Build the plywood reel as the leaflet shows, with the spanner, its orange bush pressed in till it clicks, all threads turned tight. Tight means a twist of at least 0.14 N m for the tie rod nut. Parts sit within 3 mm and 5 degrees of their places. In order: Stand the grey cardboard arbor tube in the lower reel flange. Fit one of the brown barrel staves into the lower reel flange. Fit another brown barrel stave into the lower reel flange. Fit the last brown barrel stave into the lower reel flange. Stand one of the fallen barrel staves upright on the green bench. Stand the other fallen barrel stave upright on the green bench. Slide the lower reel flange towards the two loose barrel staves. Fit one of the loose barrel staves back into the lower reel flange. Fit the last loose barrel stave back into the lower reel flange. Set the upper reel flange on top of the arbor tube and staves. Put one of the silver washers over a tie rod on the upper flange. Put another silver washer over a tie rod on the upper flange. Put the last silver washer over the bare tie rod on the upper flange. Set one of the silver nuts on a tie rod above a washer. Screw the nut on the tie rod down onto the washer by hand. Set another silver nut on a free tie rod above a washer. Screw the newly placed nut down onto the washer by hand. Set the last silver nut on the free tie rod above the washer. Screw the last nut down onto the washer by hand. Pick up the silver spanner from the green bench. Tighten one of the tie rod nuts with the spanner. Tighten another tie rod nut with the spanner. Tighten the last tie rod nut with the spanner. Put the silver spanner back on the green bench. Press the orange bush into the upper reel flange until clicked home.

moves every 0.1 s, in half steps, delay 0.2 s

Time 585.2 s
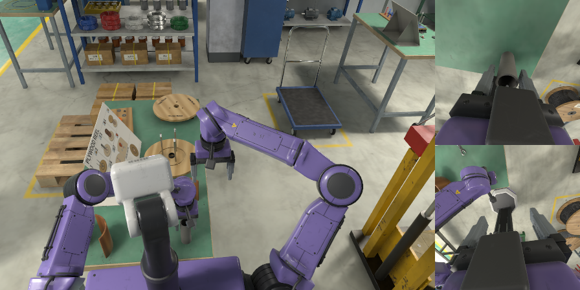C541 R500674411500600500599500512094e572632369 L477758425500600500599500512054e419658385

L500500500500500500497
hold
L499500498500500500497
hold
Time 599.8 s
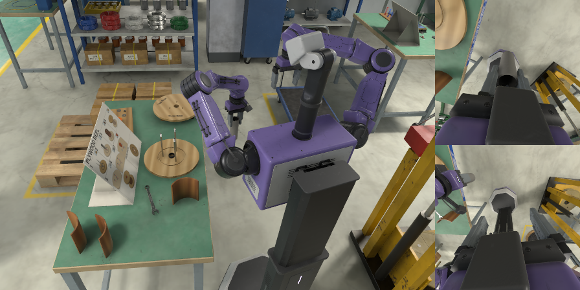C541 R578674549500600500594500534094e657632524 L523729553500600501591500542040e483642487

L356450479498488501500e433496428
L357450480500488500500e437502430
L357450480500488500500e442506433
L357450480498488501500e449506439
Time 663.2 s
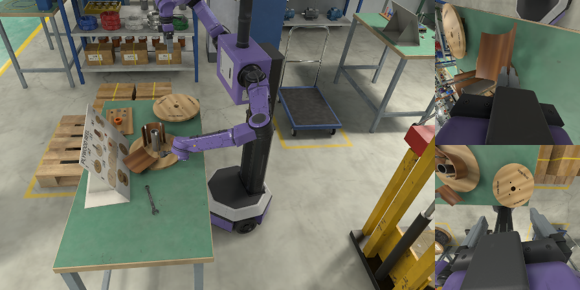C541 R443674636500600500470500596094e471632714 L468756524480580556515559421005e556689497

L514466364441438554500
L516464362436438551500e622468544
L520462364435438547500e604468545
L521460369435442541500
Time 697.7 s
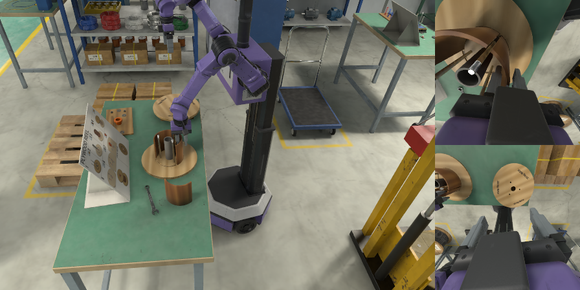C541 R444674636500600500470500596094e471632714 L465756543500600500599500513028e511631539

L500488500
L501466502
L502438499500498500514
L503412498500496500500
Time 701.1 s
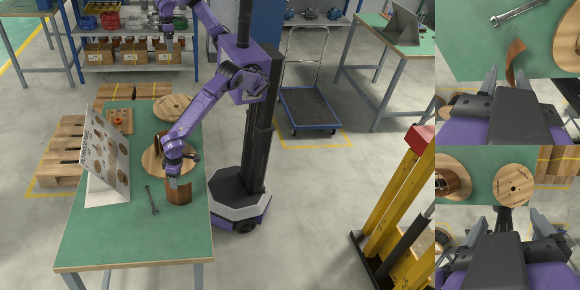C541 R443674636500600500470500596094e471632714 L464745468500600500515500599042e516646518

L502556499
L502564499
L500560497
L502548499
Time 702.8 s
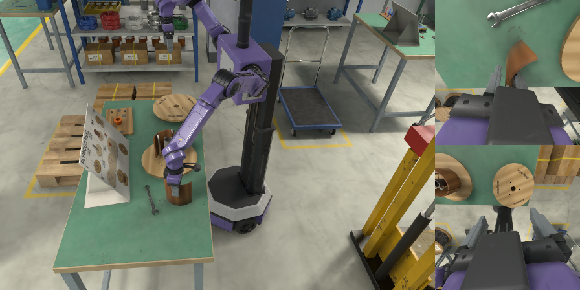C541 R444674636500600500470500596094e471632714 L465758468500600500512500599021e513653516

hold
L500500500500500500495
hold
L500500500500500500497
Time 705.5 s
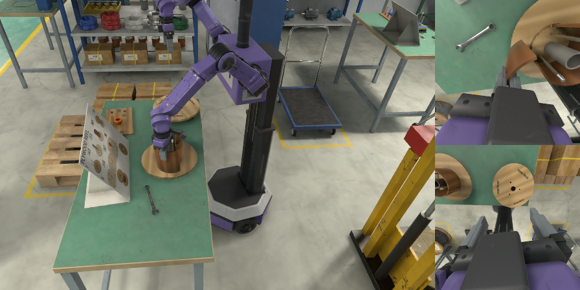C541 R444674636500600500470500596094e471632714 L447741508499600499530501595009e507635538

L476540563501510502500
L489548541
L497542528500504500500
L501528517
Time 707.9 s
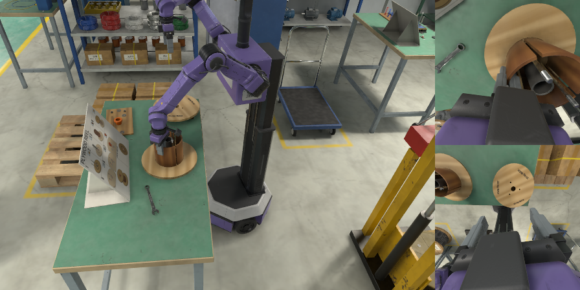C541 R443674636500600500470500596094e471632714 L442755525499600500537500593009e499641543

hold
R473500498494500512500 L500500500500500500519
R442500495490498526500 L500496500
R400498490482496545500 L501476502
R369492486477494561500 L500450503
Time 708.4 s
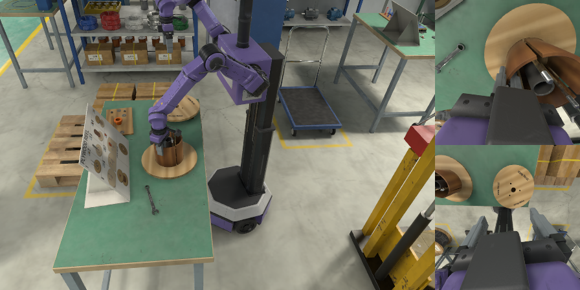C541 R440674636495600498470501595094e471632715 L442755525499600500537500593028e499641543

R348478482470492575500 L500418503500498500500
R341460480466488583500 L497396505500496500500
R345438478464484587500 L487378516500488500500
R353420476462478591500 L474372531499480498500
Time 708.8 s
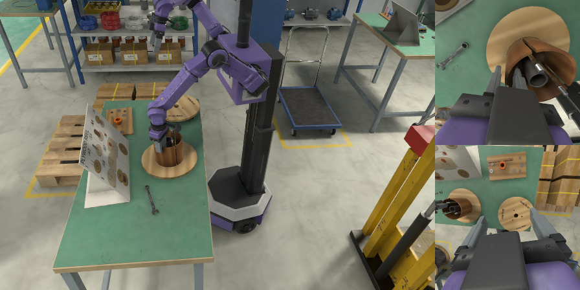C541 R416671632457588481465503594094e470636719 L441743526499600500536500593028e503635544

R371402472462474591500 L457380549499474498500
R391390472462468594500 L444392565500472497500
R421382471464462593500 L442414569500476497500
R451380470468456592500 L449436561502480499500
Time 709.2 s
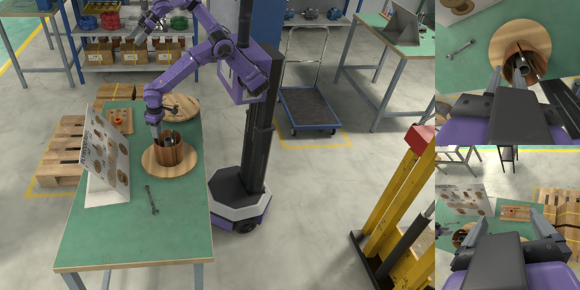C541 R395656628426553458451501587094e468643725 L435724533499600500523500597028e507629552

R487384467472450591500 L464468544500486500500
R518392468478444589500 L478494527500490500500
R552410469486438585500 L488506514
R579432474493434582500 L494508505
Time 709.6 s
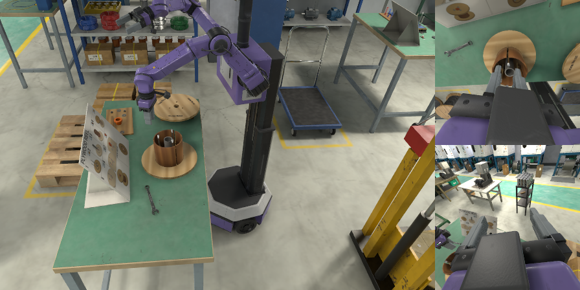C541 R392640623424514436435488575094e468651733 L429718540500600499516501599028e504630557

R602462478501430578500
R617490484508428575500
R629524492517428570500
R635554503527428566500e552480527
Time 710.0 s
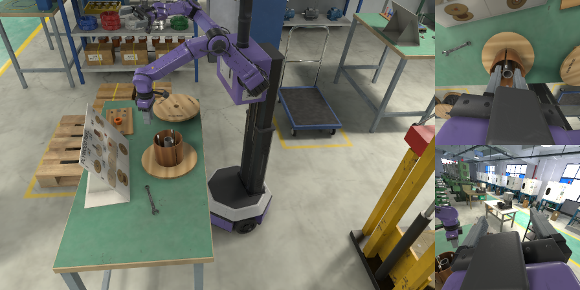C541 R405632619452486413423458549094e471657739 L428719540500600500515500599028e503630558

R632586513536432558500e539504530
R623612523545436551500e524530530
R607630535552444546500e515544529
R592640545554450542500e511552527
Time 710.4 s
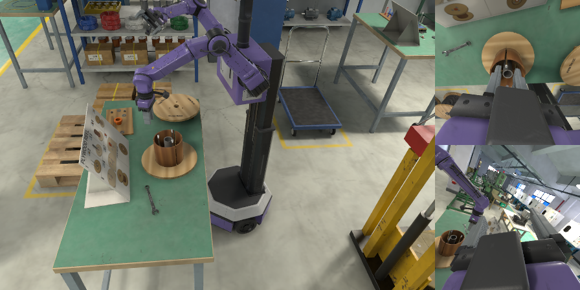C541 R425642621491491401432428513094e478657744 L429719540500600500515500599028e503630557

R576646554555456538500e510556525
R564648562557460534500e507556522
R550648570560464531500
R539646579562468530500
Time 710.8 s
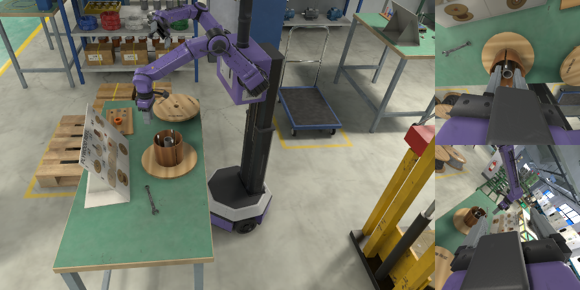C541 R439664628515519403450417476094e480666748 L428719540500600500515500599028e503630557

R527644589562472530500e516540518
R517640596564476529500e515542516
R508634603564480526500
R501628611567482526500
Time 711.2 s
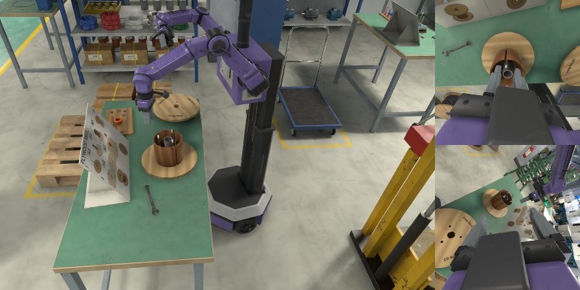C541 R444686641524551418470423443094e482673751 L428720540500600500515500599028e503630557

R492622619567486526500
R487614625567486526500
R480604633568490525500
R475594639571492525500
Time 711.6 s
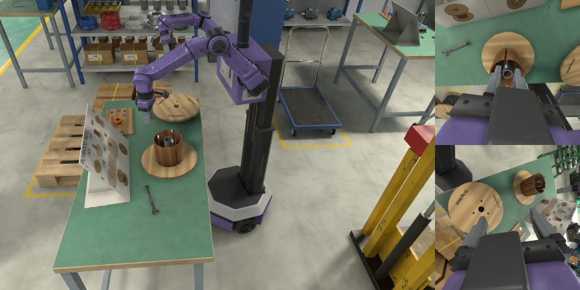C541 R443705659520579442486444419094e485680753 L428719540500600500515500599028e503630557

R470580646571494525500
R469568647571496525500
R470552633564498523500
R473538614553500519494
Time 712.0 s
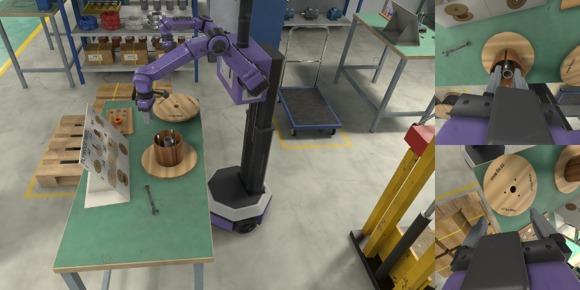C541 R439719681510596475495475403094e488686755 L428719540500600500515500599028e503630557

R481530576524498514500
R490532539492494509500
R497548505452488504500
R500564487420484502500e588646482
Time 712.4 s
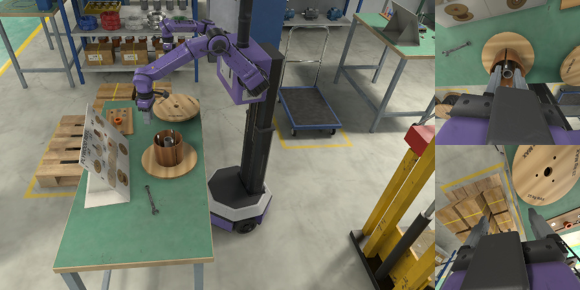C541 R435726695501599490498490401088e492693756 L428719540500600500515500599028e503630557

R503570478396482498500e595662463
R504570476385480497500e588646450
R506564475381478492500e567608452
R505560478380478487500e539570462
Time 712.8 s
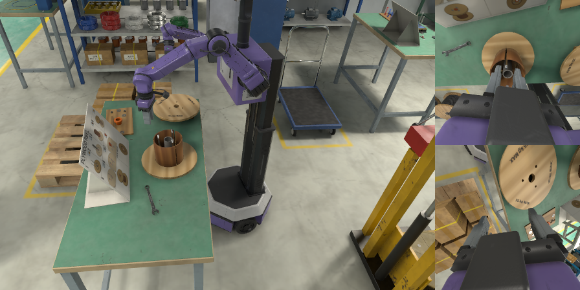C541 R436735692505585447505447416088e506716752 L429719540500600500515500599028e503631557

R505560483384480485500
R504560489390482483500
R503556495409486485500
R503546498434490488500
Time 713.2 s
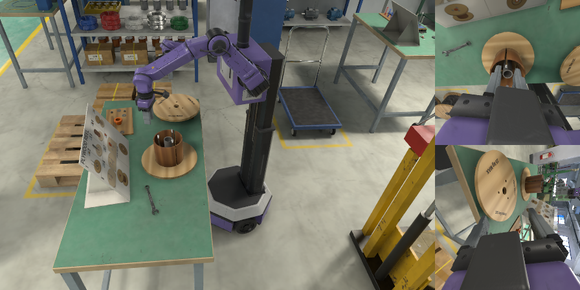C541 R437744689520536409506407465088e509726746 L429719540500600500515500599028e503630557

R502532499461496493500
hold
hold
hold
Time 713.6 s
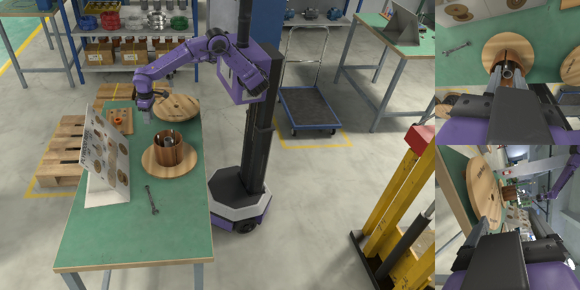C541 R437751689525506403501400494088e506731742 L428719540500600500515500599028e503630558

hold
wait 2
R502518493500498500500
R505538483
R506560472
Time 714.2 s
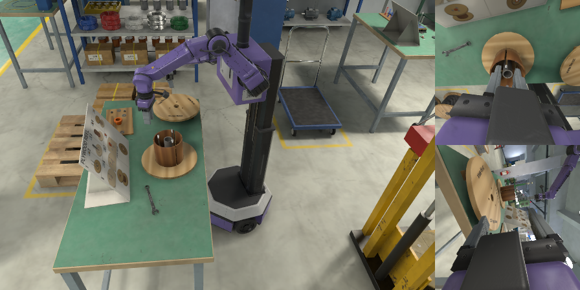C541 R437751689525506403501400495088e506731742 L428719540500600500515500599028e503630558

R507570464e493524478
R508562455e498522478
R513546449e504520482
R515526442500500500500e508514488
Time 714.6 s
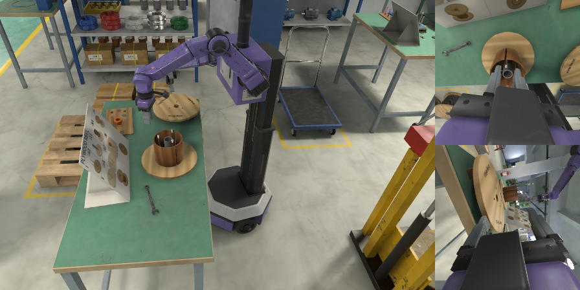C541 R438761684526505404501400495088e504734739 L428719540500600500515500599028e503630558

R517514438e511508494
R514506440e510506497
R513502446e511508494
R511500456
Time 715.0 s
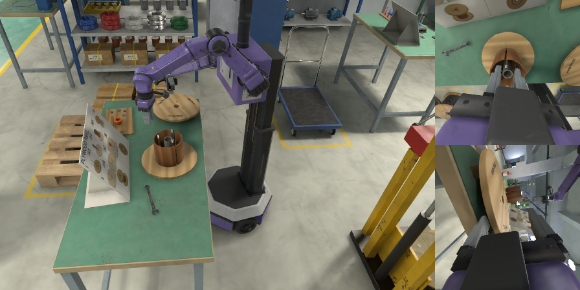C541 R440764676526505404501400495088e506736737 L429719540500600500515500599028e503630558

R510500461
hold
R504500486
hold
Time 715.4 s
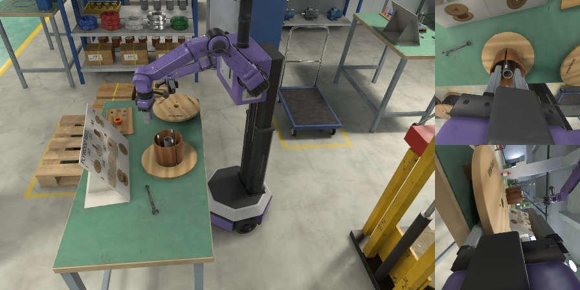C541 R442764669526505404501400495088e507738736 L428719540500600500515500599028e503630558

R502498499500500500460
R500498500500500500460
R500498500500500500460
R500498500500500500460
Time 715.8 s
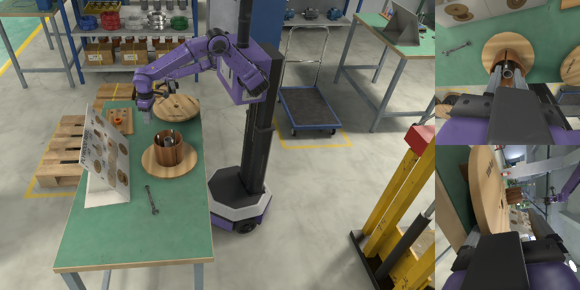C541 R442764668526505404501400495061e507738736 L428719540500600500515500599028e503631558

R500500500500500500463
hold
hold
hold
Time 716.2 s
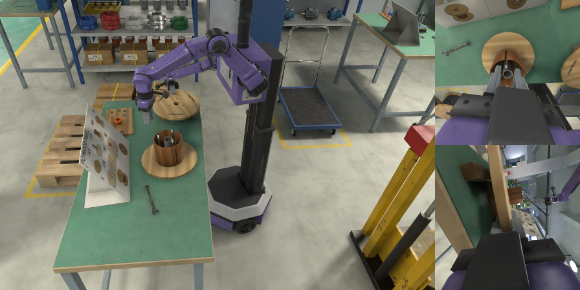C541 R442765668526506404501400494019e507738736 L428719540500600500515500599028e503631558

hold
hold
hold
hold
hold
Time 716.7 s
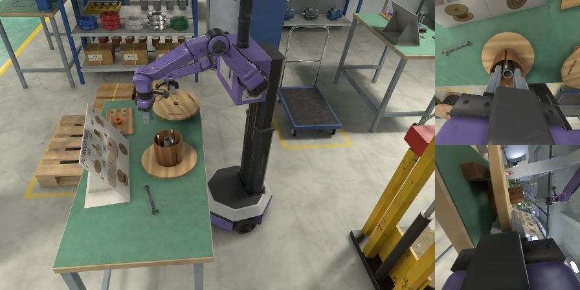C541 R442765668526507404501400493019e507738736 L428719540500600500515500599028e503630558

hold
R502494499
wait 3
R502496499497500500540
R502496499497500500540
R503498500497500500540
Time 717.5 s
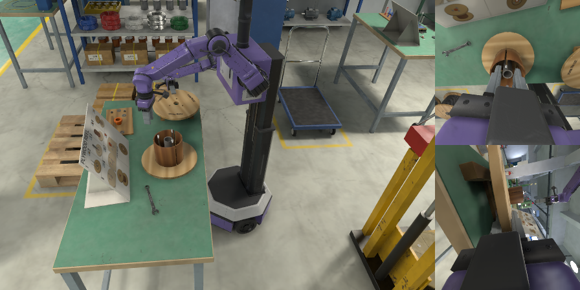C541 R442764667526507404501400494031e507738736 L428719540500600500515500599028e503630558

R502498499497500500528
R502500499
hold
R501502504
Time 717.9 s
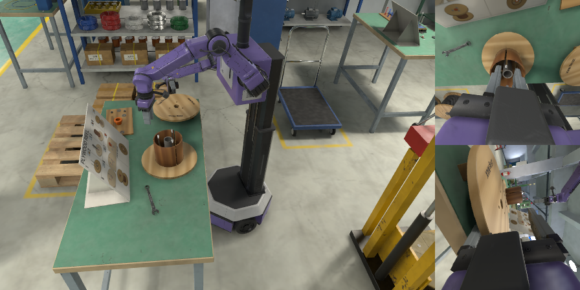C541 R442764667526505404501400495087e507738736 L428719540500600500515500599028e503630558

R495500522
R489500544
R482498565
R481500579
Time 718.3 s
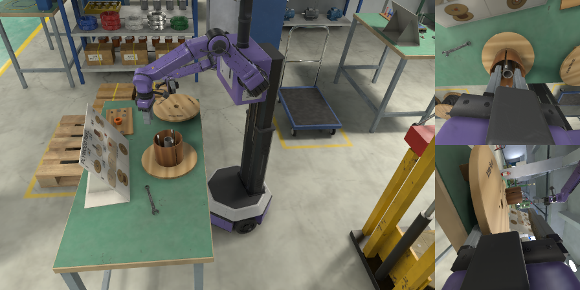C541 R442764671526505404501400495087e507737737 L429719540500600500515500599028e503631558

R479498583
R482494580501500494500
R491472563508502465500e486456534
R503450546518504430500e495432552
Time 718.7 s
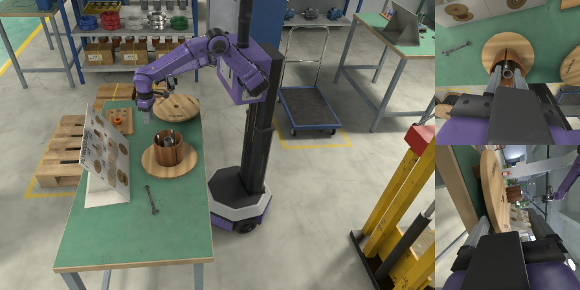C541 R439764682526505404501400495087e503733740 L428719540500600500515500599028e503631558

R514426530528506396500e502404567
R520414522532506376500
R522406515533506367500
R523408510533506361500e497370554
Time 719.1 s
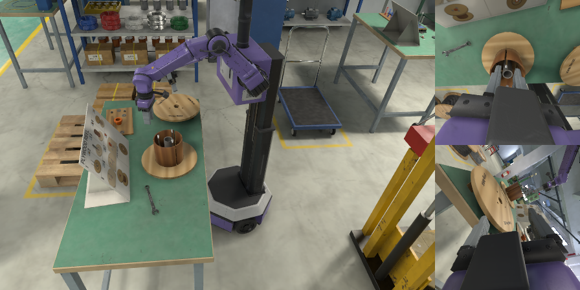C541 R440755689525505403457411484087e503720750 L428719540500600500515500599028e503630558

R522412503533506361500e506398536
R522420498535506360500e516428523
R515438496535506360500
R508464497535506360500
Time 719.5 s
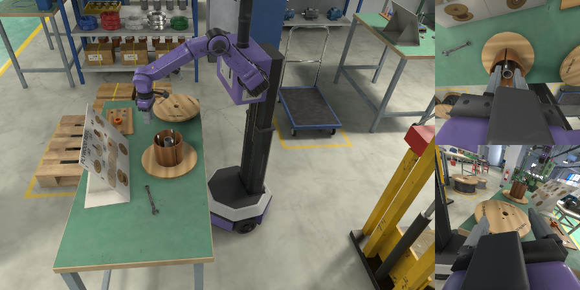C541 R443741691525506403409469475087e504702757 L428719540500600500515500599028e503630557

R496496495534506359500
R485524494532506360500
R478542492535506360500
R473552491536508362500 L500500500
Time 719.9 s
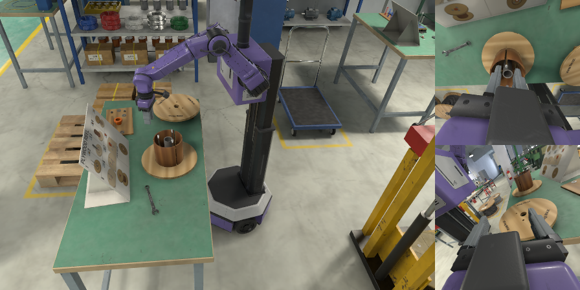C541 R443738690526505404413545479087e501695758 L429719540500600500515500599028e503630558

R473556491535508367500
R475554491533508377500
R479544493526506400500
R485532494520504428500
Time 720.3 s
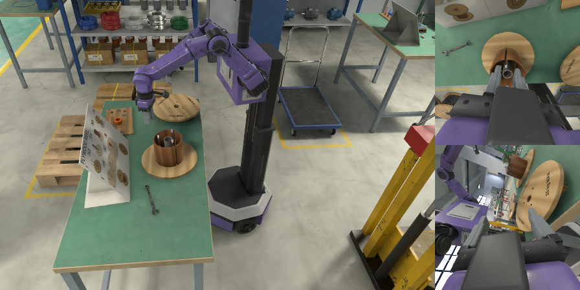C541 R439746689526505404466594496087e488689755 L429719540500600500515500599028e504630558

R490520497512502457500
hold
hold
hold
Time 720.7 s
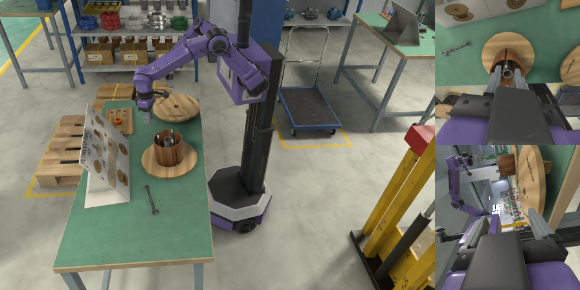C541 R437750688526505404498600505087e481687751 L429719540500600500515500599028e504630558

hold
R500500500500500500500
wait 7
R502520493
R504542486
R507562477
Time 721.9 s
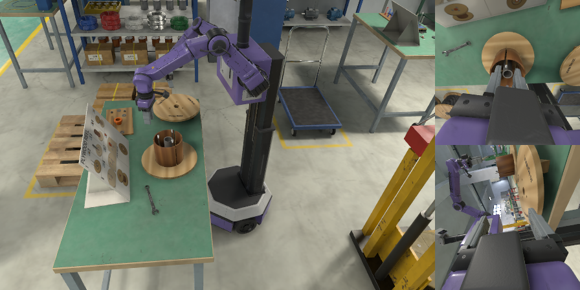C541 R437751688526505404499600505087e480687751 L429719540500600500515500599028e504630558

R508572468
R511562459
R513546452
R517526444
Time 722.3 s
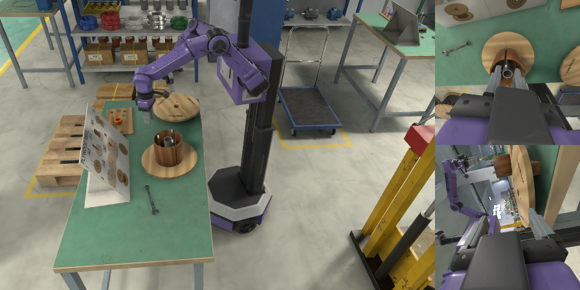C541 R438759684526505404499600505087e471689745 L429719540500600500515500599028e504630558

R517512438
R515504442
R515502448
R511500456
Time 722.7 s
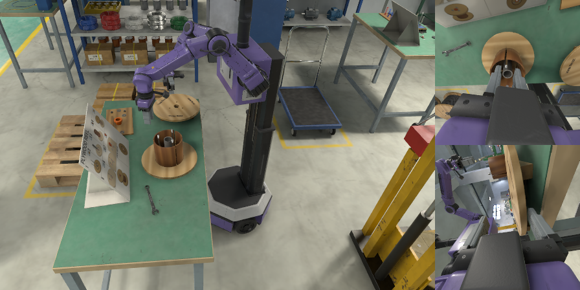C541 R440764676526505404499600505087e468690742 L429719540500600500515500599028e504630558

R509500463
R506498475
hold
hold
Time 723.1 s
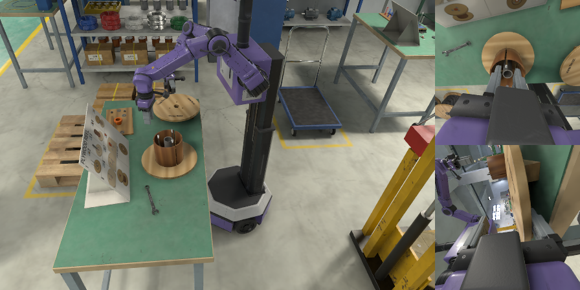C541 R442764668526505404499600505087e466689741 L429719540500600500515500599028e504630558

R502500499500500500460
R500500500500500500460
R500500500500500500460
R500500500500500500460
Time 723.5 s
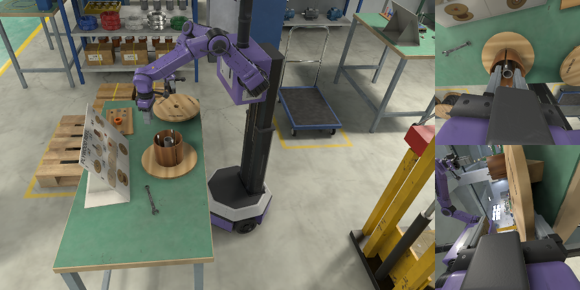C541 R442764668526505404499600505049e466689741 L429719540500600500515500599028e504630558

R502500499500500500461
hold
R502496499
hold
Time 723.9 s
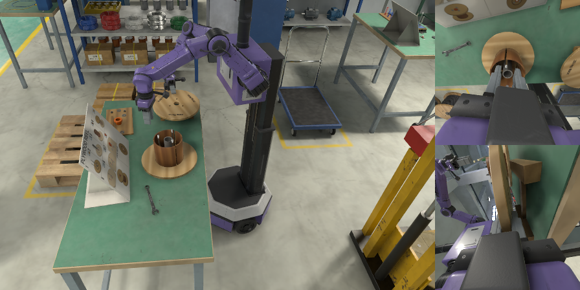C541 R442765668526506404499600506020e466689741 L428719540500600500515500599028e504630558

hold
hold
hold
hold
hold
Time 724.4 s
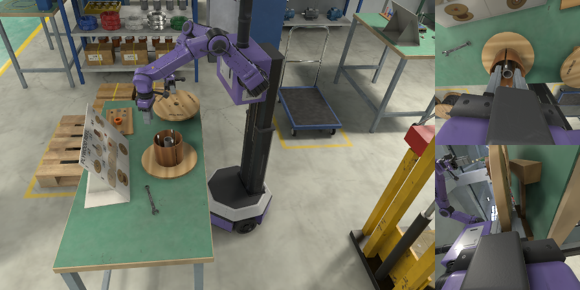C541 R442764668526507404498600507019e466689742 L429719540500600500515500599028e504630558

hold
R502494499
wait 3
R502476499
R502456499
R502428496496502498500
R504408492494504499500
R504392479493508501500
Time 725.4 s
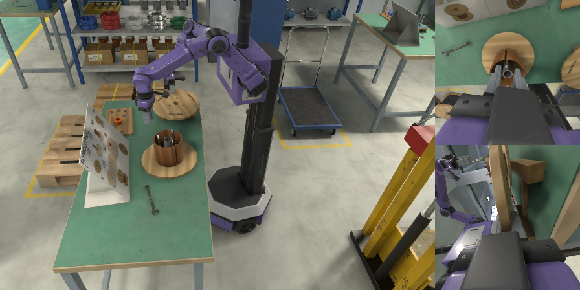C541 R442761667526507404498600507019e470687745 L428719540500600500515500599028e504630558

R505388465492510499500
R507392444492512499500
R509404427490514497500
R509422411489514499500
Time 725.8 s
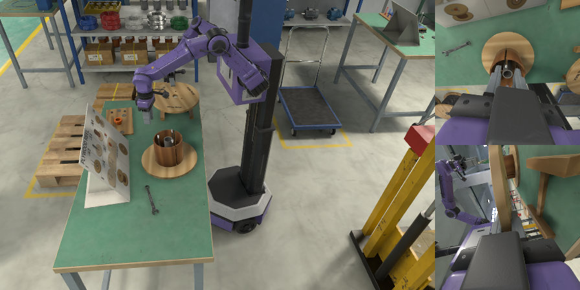C541 R442746664522508403499600508019e485688754 L429719540500600500515500599028e504630558

R509440399489514499500
R510460390492512499500
R512474386493512498500
R513486385494512499500
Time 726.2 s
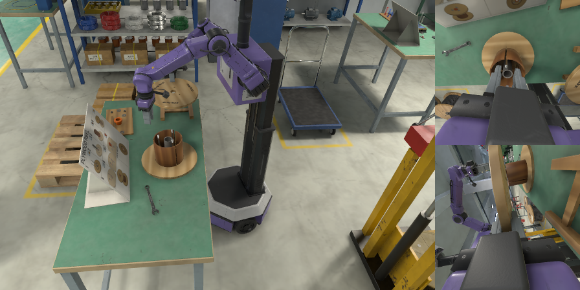C541 R443734650513504401499600504019e486688754 L429719540500600500515500599028e504630558

R515492384494512499500
R515494381494512499500
R515494381496510498500
R515494381494510499500
